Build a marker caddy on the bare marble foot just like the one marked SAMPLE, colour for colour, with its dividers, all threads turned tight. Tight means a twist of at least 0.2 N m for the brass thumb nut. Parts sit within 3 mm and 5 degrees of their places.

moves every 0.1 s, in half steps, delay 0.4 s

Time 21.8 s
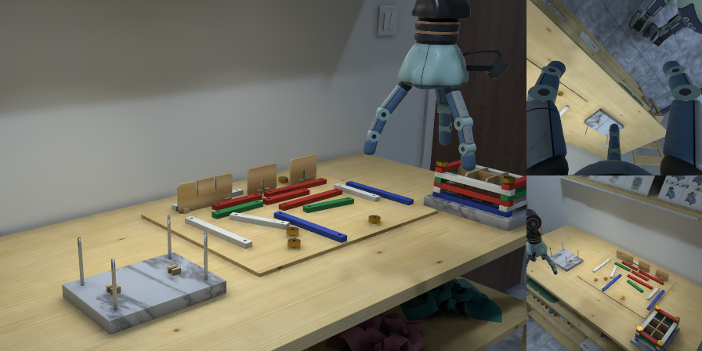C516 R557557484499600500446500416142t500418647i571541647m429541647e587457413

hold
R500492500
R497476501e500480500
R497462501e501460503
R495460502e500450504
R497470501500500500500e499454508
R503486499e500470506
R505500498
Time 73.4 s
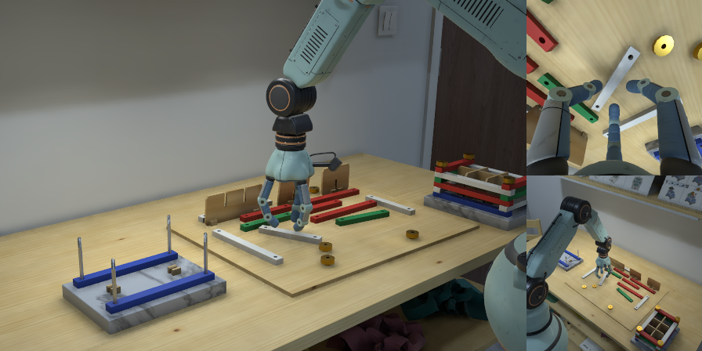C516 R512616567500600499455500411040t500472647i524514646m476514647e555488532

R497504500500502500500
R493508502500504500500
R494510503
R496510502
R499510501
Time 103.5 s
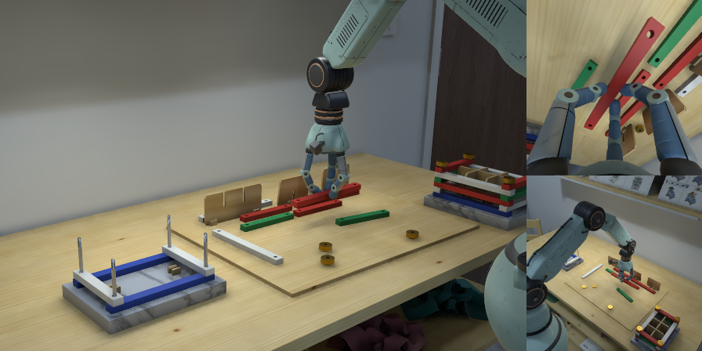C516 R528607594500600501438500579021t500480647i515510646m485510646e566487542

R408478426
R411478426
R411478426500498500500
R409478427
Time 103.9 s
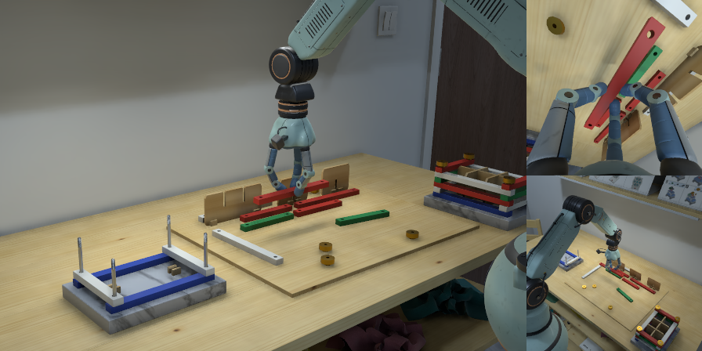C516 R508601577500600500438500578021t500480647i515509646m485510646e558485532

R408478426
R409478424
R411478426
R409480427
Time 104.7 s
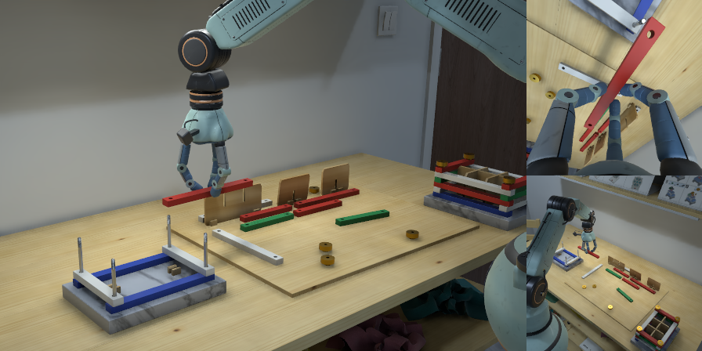C516 R470592546501600500437500578021t500480647i515509646m485510646e542490516

R422500437
R429512444500500503500
R448524459500500506500
R471534478
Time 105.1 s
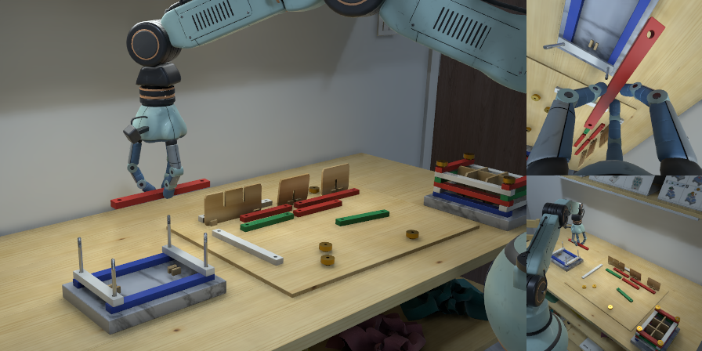C516 R449588529501600500436501577021t500480647i515509646m485510646e530506506

R487526490500498503500
hold
R499502501
hold
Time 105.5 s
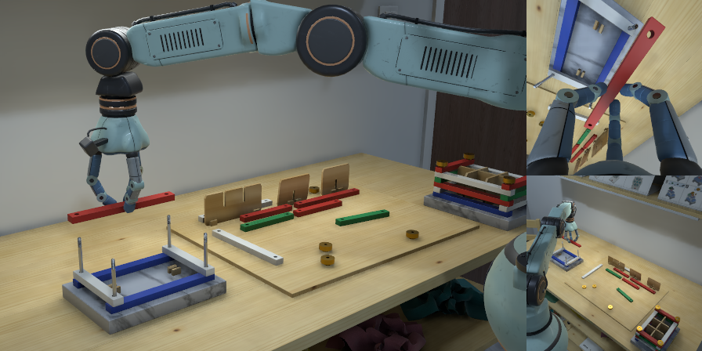C516 R438591520499600500436499577021t500480647i515509646m485510646e524522501

hold
R504502498
R510506496496502499500
R513506493494502497500
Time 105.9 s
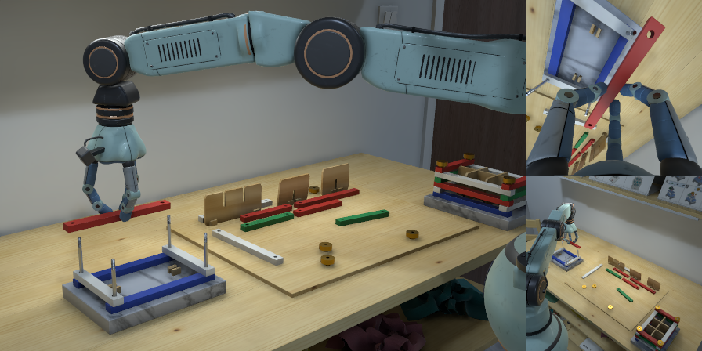C516 R437594519498600500436499576021t500480647i515509646m485510646e523526501

R513506495496502496500
R507506496497500497500
R503508497
R501510499
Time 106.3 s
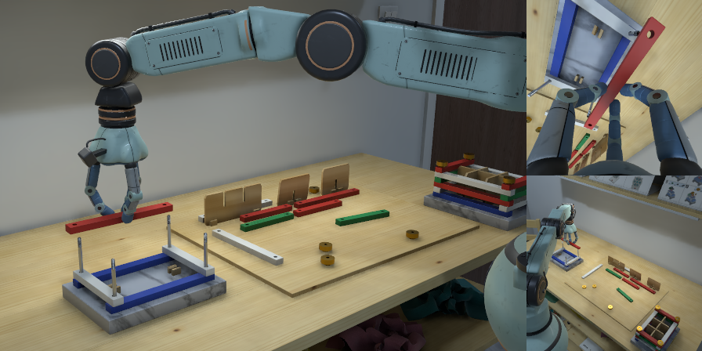C516 R439595518499600498436501577021t500480647i515509646m485510646e523523501

R500512500
R500514500
R500514500
R500510500
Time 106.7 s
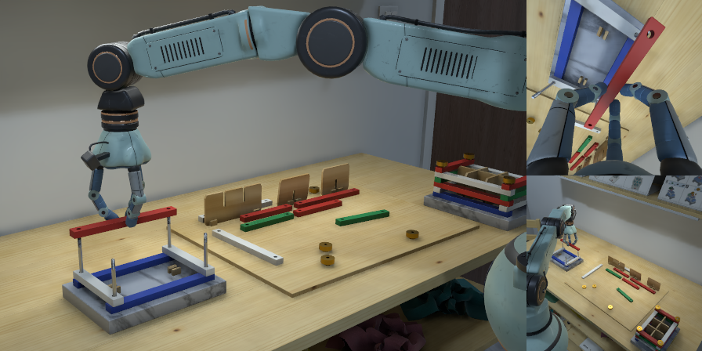C516 R440596518500600496436503577021t500480647i515509646m485510646e524523501

hold
hold
R500500500
R500500500499500499500
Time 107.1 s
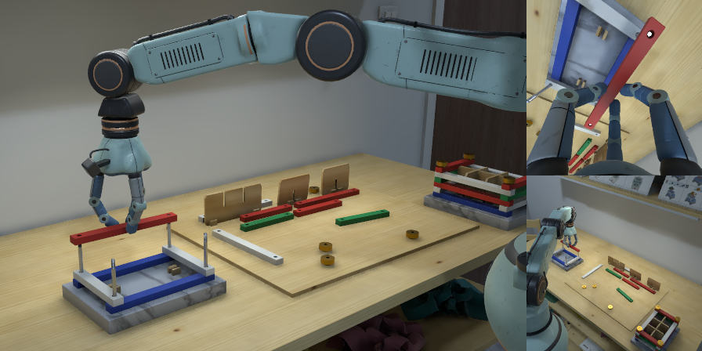C516 R440599518500600496436503577021t500480647i515509646m485510646e523524501

hold
R499504501499500499500
R500508500
R500510500
R500510500
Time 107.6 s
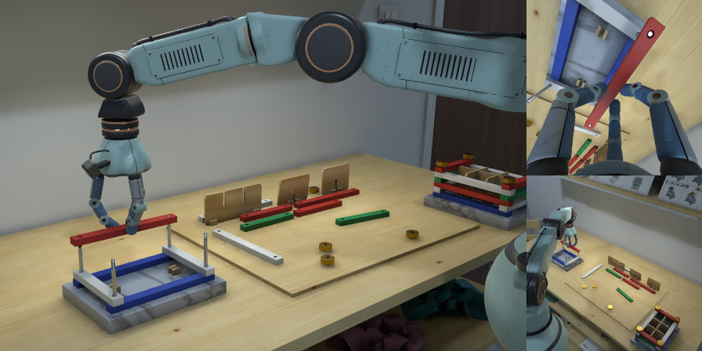C516 R440599517501600496436504577021t500480647i515509646m485510646e523525501

R500510500
hold
hold
R500502500
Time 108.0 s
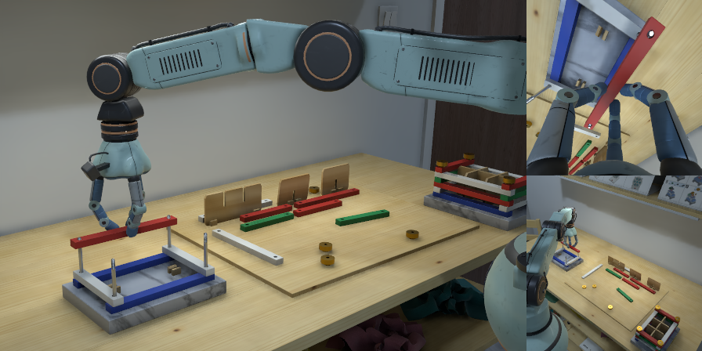C516 R440601518501600495436504577021t500480647i515509646m485510646e523528502

R500516500
R500532500
R500536500501500501500
R500532500
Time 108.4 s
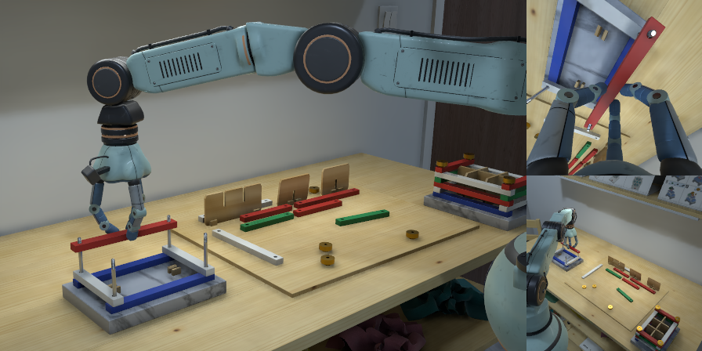C516 R440602518501600495436504577021t500480647i515509646m485510646e523529502

R501526499
R500518500
R500508500
hold
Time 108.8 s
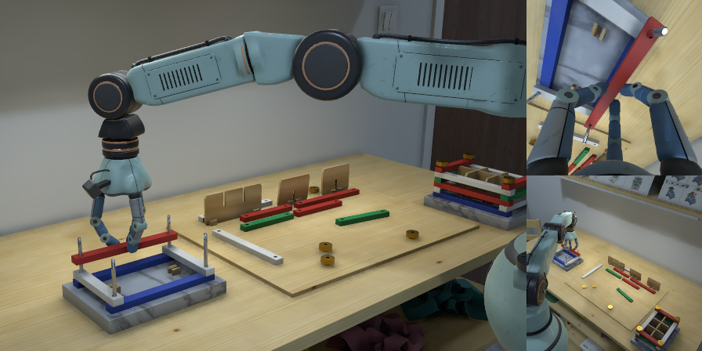C516 R440609518501600496436504577021t500480647i515509646m485510646e522531502

hold
Rt500504499i499497500m500498500
Rt500499500i499500500m500499500
Rt500498500i502501500m498501500
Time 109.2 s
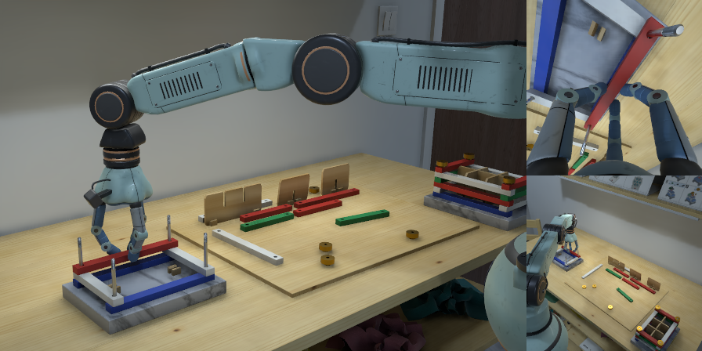C516 R440611518501600496436504577022t500479647i515510646m485510646e522532502

Rt500497500i503501500m497501500
hold
Rm498501500
hold
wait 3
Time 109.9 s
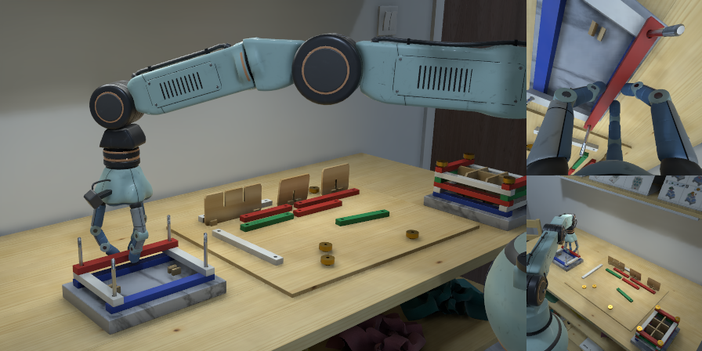C516 R440611518501600496436504577028t500476648i518511647m482511646e522532502

R500488500t500501499i501500500
R500466500i502500500m499500500
R506446514
R521434536
R534438563m499500501
R546454582503500500500
R553472595
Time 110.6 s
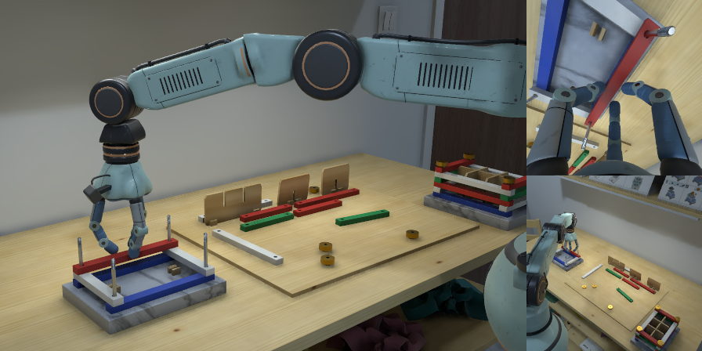C516 R440608518501600496436503577028t500477647i518511647m482512646e523530502

R553484598
R555492599
R556498601
R555500599
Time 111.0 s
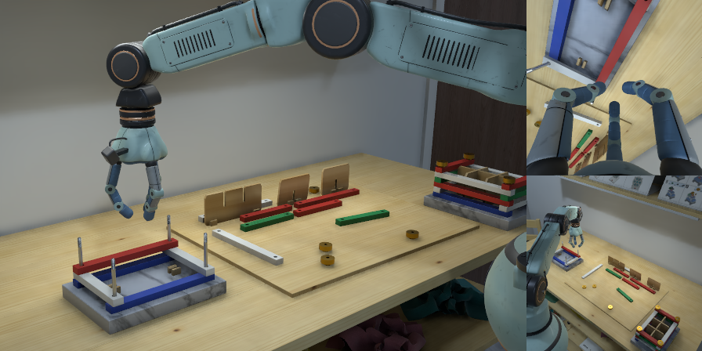C516 R446596530500600497436502577029t500477647i519511647m480512647e527514508

R553500601503498500500
R553502598
R553504595
R550506592
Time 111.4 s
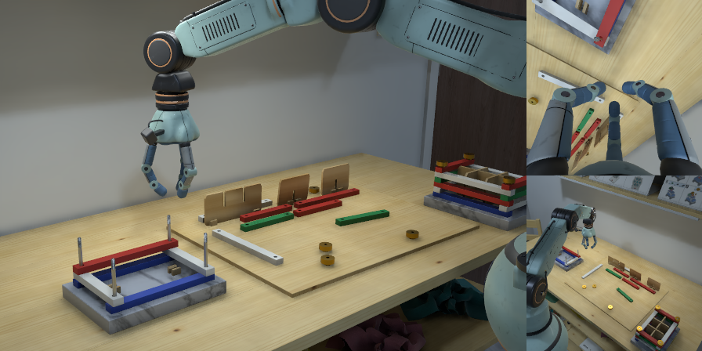C516 R460594555500600497436502577029t500477647i519511647m480512647e536507522

R547510587503500500500
R544518578
R538528570
R528534552
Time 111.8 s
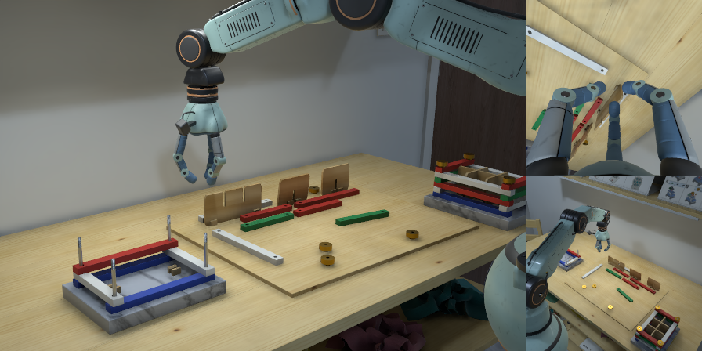C516 R470594574500600498436501577029t500477647i519511647m480512647e540508529

R516538529
R506530511
hold
R500502500
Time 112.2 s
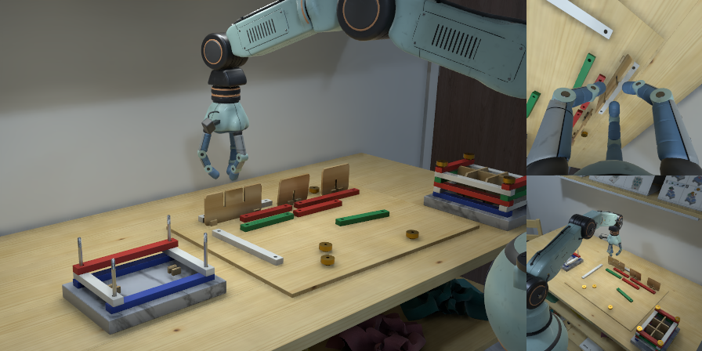C516 R480598591500600499436501577029t500477647i519511647m480512647e544513538

hold
hold
R501502501
R503506503500504500500
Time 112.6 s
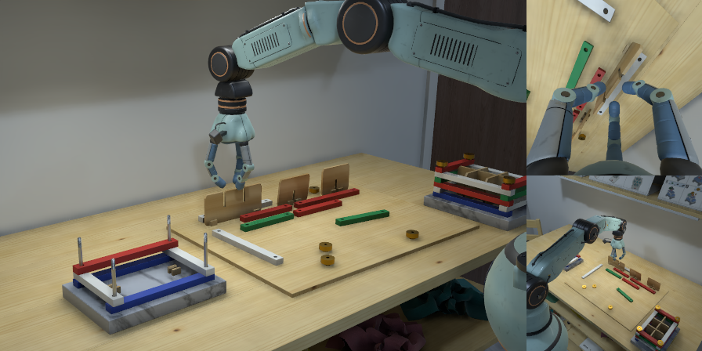C516 R482604595500600499436500577029t500477647i519511647m480512647e545518541

R503510503500506500500
R501512501
R500510500
R500510500
R500512500
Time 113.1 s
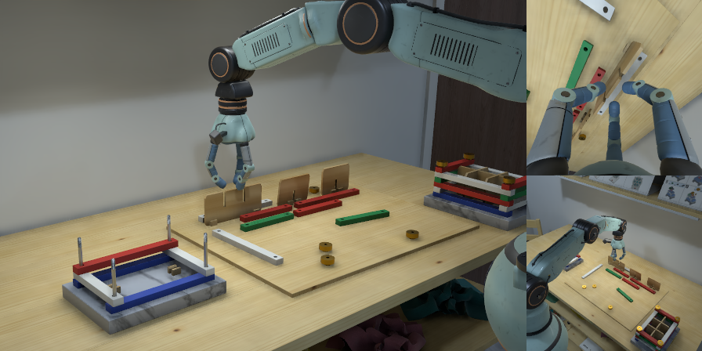C516 R483604596500600499437500578029t500477647i519511647m480512647e545519541

R500512500503500500500
R500510500
R500510500
R499510501
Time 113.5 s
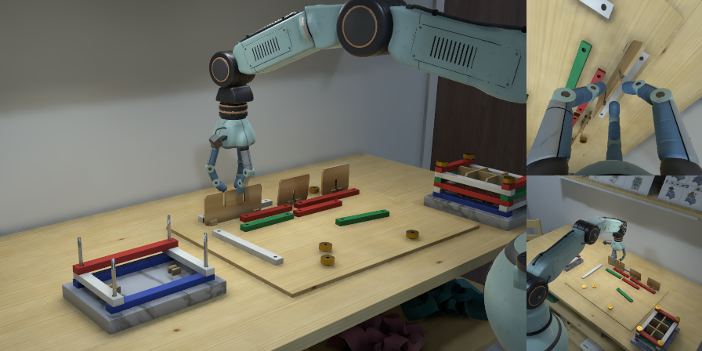C516 R483606596500600499438500578029t500477647i519511647m480512647e545520541

hold
hold
hold
Rt500505500i496498500m505497500
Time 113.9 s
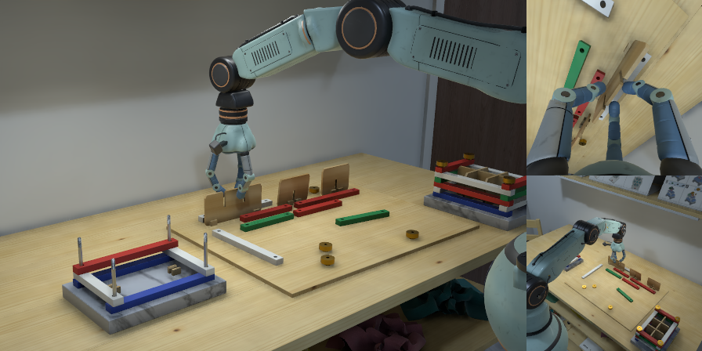C516 R483609596500600501438500578029t500477647i519511647m480512647e545520541

hold
Rt500505500i496498500m505497500
Rt500505500i495498500m505497499
Rt500505500i496498500m505497500
Rt500505500i496497500m505497500
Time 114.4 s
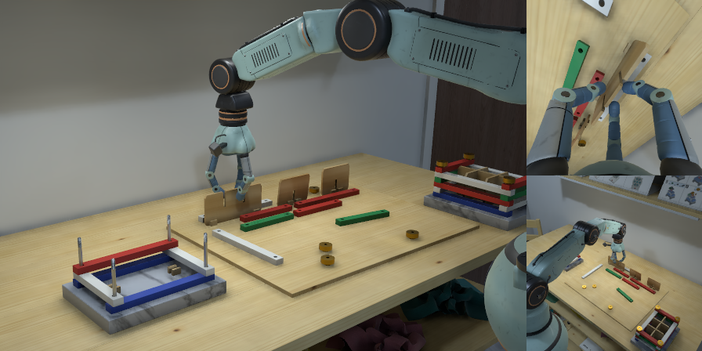C516 R483610596500600501438499578028t500478647i519511647m481511647e545521541

Rt500505500i495497500m504497500
Rt500505500m505497500
Rt500500499i495497500m505497500
Rt500499499i500500499m506496499
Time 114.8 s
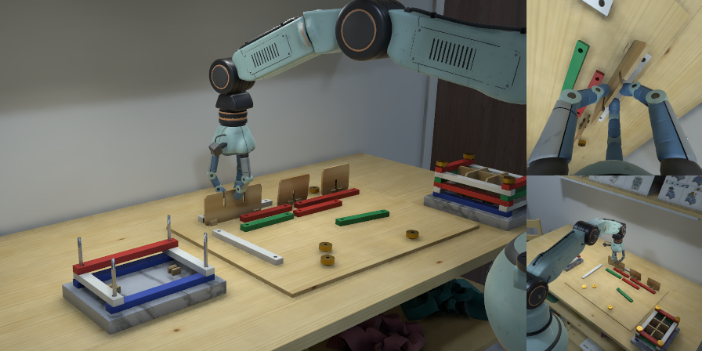C516 R483610596500600501438499578015t500485647i514508647m487508647e545521541

Rt500503499i498498499m503497498
Rt500509497i495496496m505496496
R500492500i493496496
R500470500i494496497m504495497
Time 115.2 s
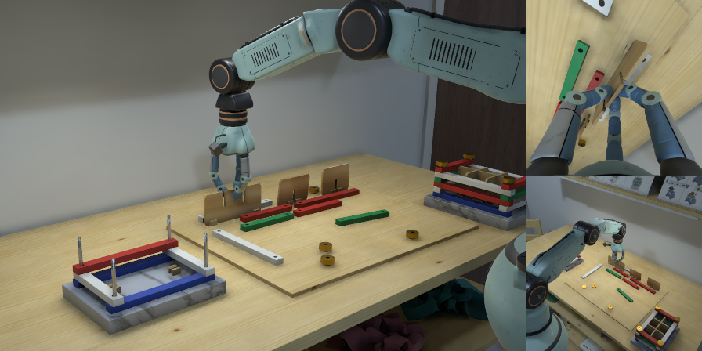C516 R483610596500600501438499578007t500488647i510506647m491506648e545521541

R498442493i495495497
R491418475i496495498
R482414452
R470426427
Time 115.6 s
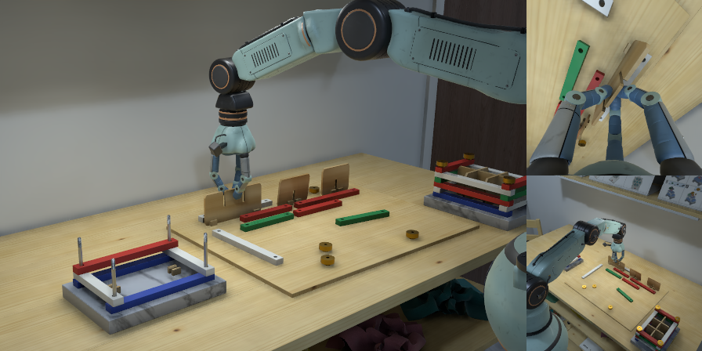C516 R483608596500600501438500578003t500489647i507506646m494506647e545519541

R464446405
R459462395
R458472391497498500500i497494497m503494497
R459482389
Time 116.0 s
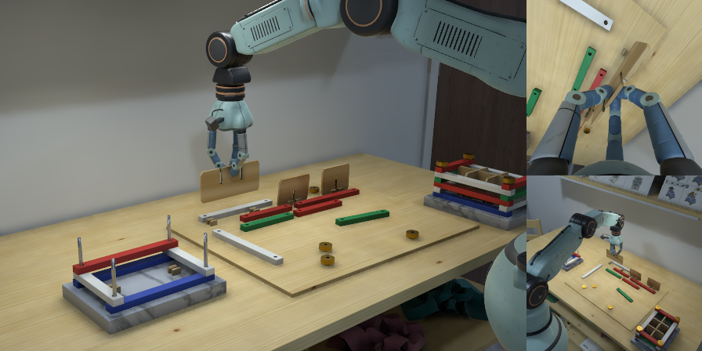C516 R481594591500600501438499578003t500489647i507506646m493505647e545509537

R459486389
R458488388
R456490389
R456492392500498500500
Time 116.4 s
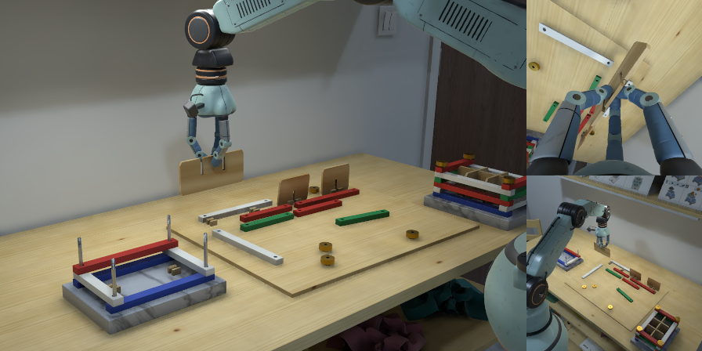C516 R472584568500600501437499578003t500489647i507505646m493505647e543497525

R458494393
R461500396
R464510402i498494498m502494498
R465520409
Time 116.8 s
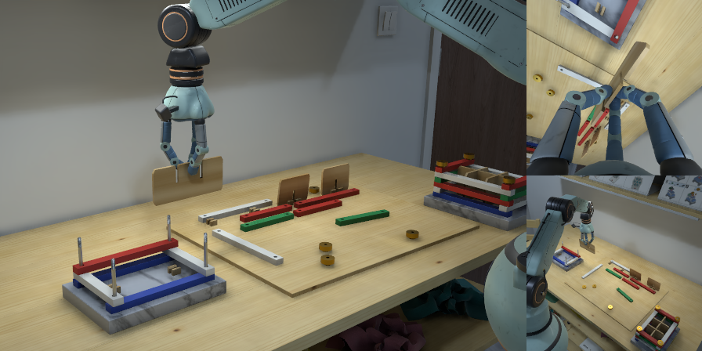C516 R463582544500600500437500578003t500488647i507505646m493505647e539492513

R471532423
R479550444
R486556462499498501500
R494554480
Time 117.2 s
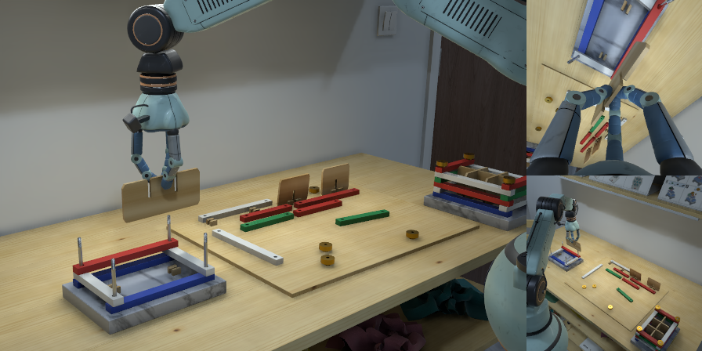C516 R454582521500600501436500577003t500488647i507505646m493505647e534494502

R498538493
R500518500
hold
hold
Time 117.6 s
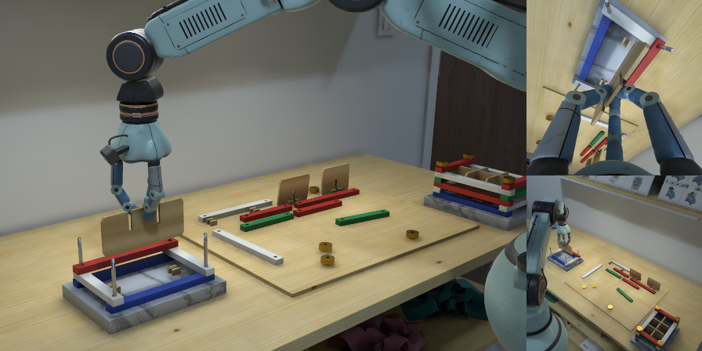C516 R449592508500600500436500577003t500488647i507505646m493505647e530500496

R500500500
R500502500499500499500
R500506500497500497500
R500508500496500499500
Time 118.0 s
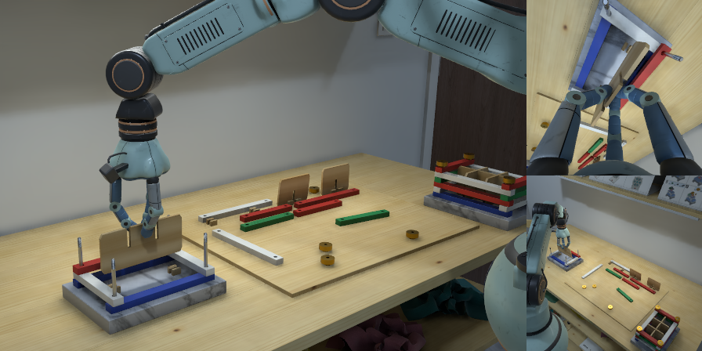C516 R449597507500600500436500577003t500488647i507505646m493505647e529502496

R500508500496498499500
R501506501497498497500
R500506500
R500508500
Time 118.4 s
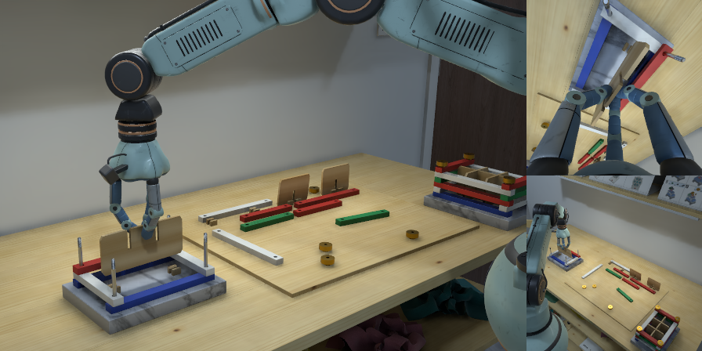C516 R449598507501600498436502577003t500488647i507505646m493505647e528504496

R500510500
R500510500
R500510500
R500508500
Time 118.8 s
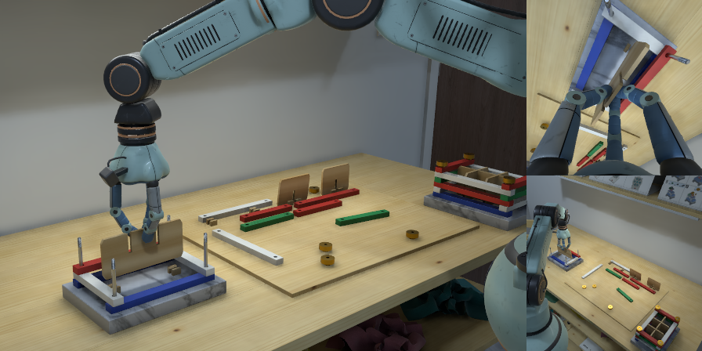C516 R449599507502600497435504576003t500488647i507505646m493505647e528506497

R500504500
hold
hold
R500512500
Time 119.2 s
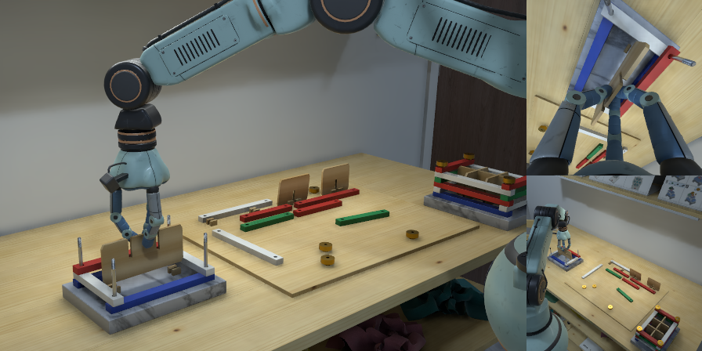C516 R449602507502600497435504576003t500488647i507505646m493505647e527507497

R500522500
R500520500
R500514500
hold
hold
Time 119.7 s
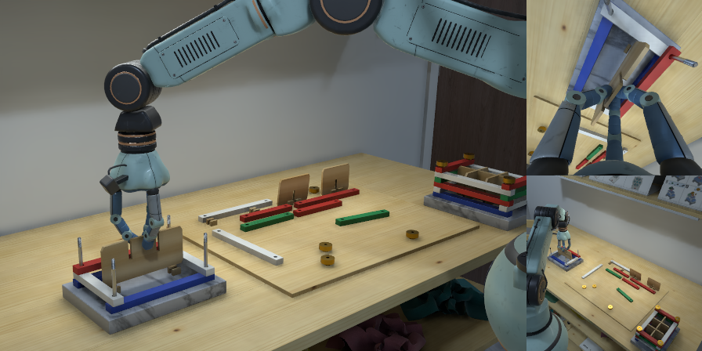C516 R449603507502600497435504576003t500488647i507505646m493505647e527508497

Rt500506497i498496498m501496498
Rt500502499i499499499m500499499
Rt500499500i501501500m499501500
Rt500497500i503502500m497502500
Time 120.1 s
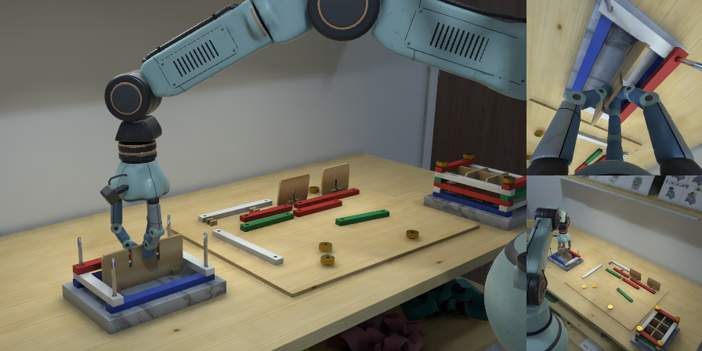C516 R449606507502600497435504576004t500488647i507505646m493505647e526509497

Rt500495500i505502500m495502500
Rt500488499i513506500m486507500
Rt500491499i510505500m489505500
Rt500495499m492504500
Ri503501501
Rt500501500
hold
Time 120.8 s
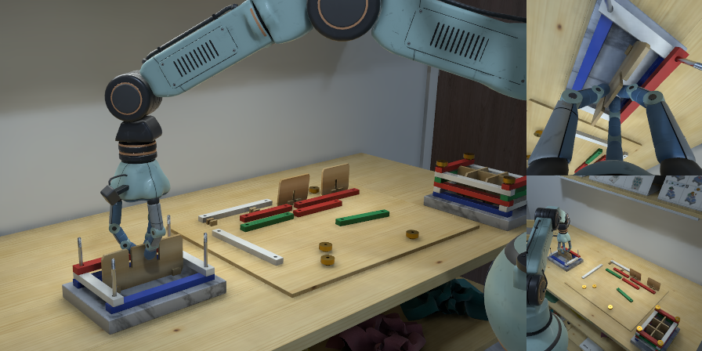C516 R449606507502600497435504576020t500479647i514509646m486509646e526509497

hold
R500496500
R501476501
R506454508
R522446538
R541450570
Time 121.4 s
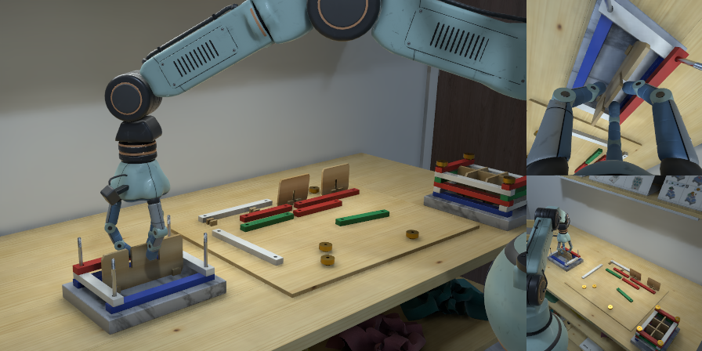C516 R449606507502600497435504576029t500477646i520511647m480512646e526509497

R556462592500502500500
R562480600
R563492602
R563496602
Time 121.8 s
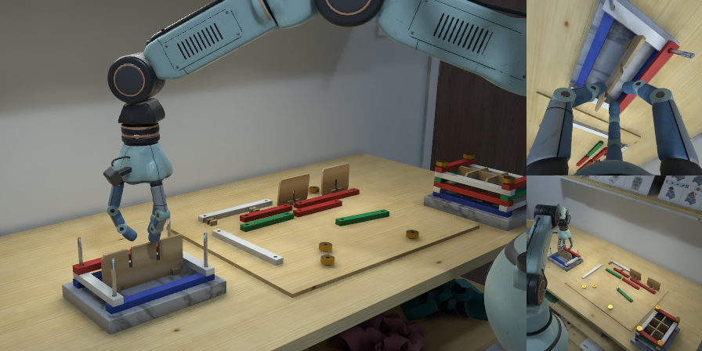C516 R451598510502600497435503576029t500477646i520511647m480512646e529503499

R563498605
R562500603503502500500
R563500602
R565500600
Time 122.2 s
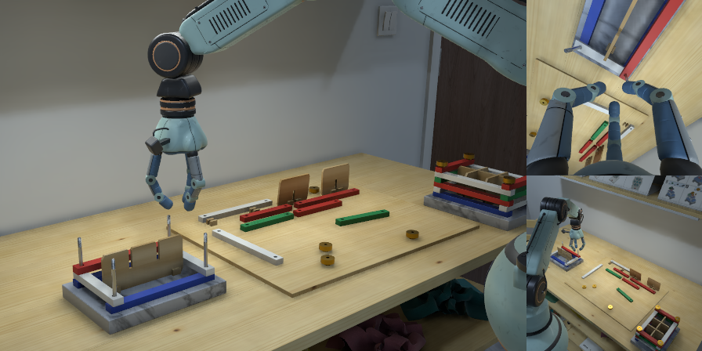C516 R464592531501600497436503577029t500477646i520511647m480512646e537493509

R563500605
R563500605
R563500602
R565500603501502501500
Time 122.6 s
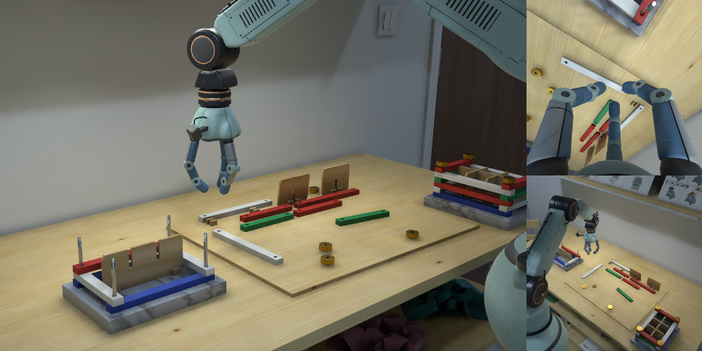C516 R478592554501600498436503577029t500477646i520511647m480512646e545489520

R565502603
R563502605
R562502603
R559504598
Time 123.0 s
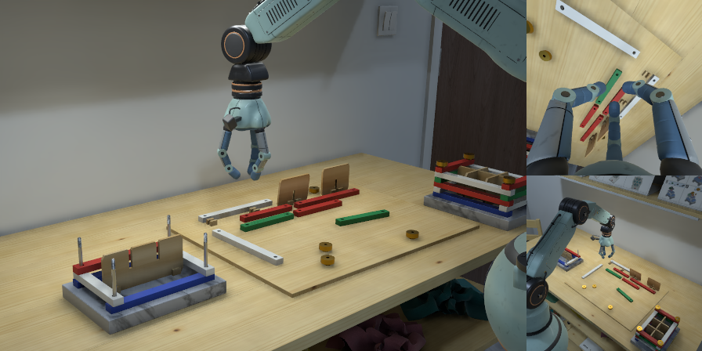C516 R492592577501600498436502577029t500477646i520511647m480512647e552490531

R557510593503502500500
R554514588
R550522578
R543532568
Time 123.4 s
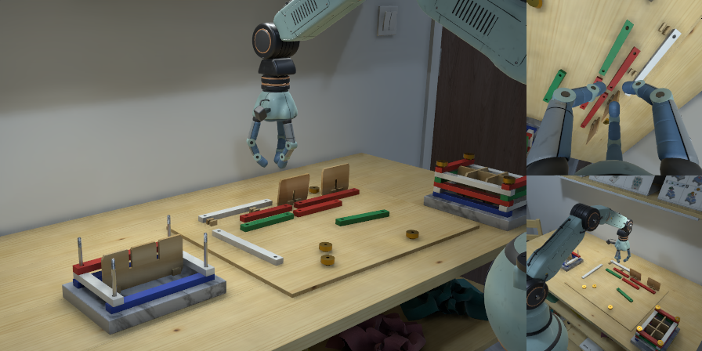C516 R506592600500600498437502578029t500477646i520511647m480512646e559495542

R528538546503500500500
R513538521
R504522507
hold
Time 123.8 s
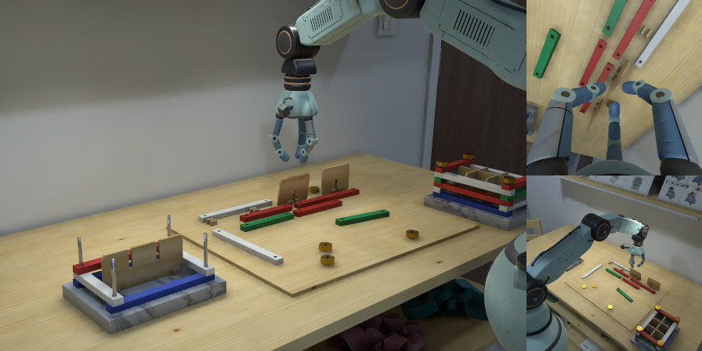C516 R518595619500600498438501578029t500477646i520511647m480512647e564506552

R500500500
hold
hold
R501504499
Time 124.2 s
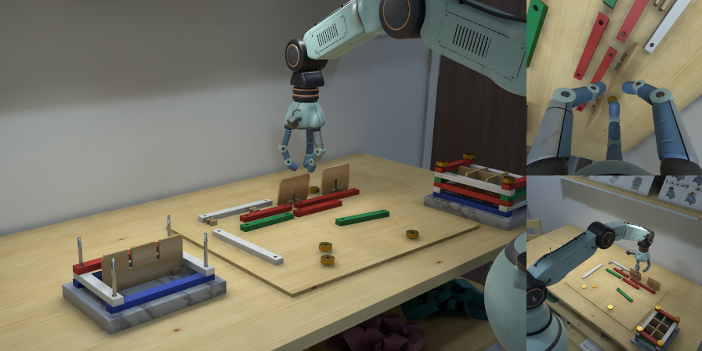C516 R522602626500600499438501578029t500477646i520511647m480512647e565513556

R501510499
R501512499
R501512499
R500510500
